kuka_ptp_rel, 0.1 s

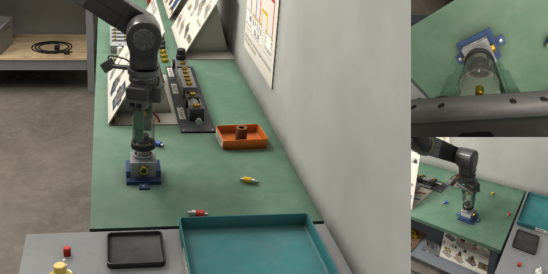R joints 5 34 89 0 57 18, 528 -106 119, 0 0 -100, 39 92 0, 50. Torso joints 466. Base. Camera 395 -1542 752, 17 90 -41, 98 -17 4

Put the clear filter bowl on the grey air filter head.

PTP_REL {A1 0.08, A2 0.28, A3 0.41, A4 0.19, A5 -1.05, A6 0.30}
GRIP(40.2)
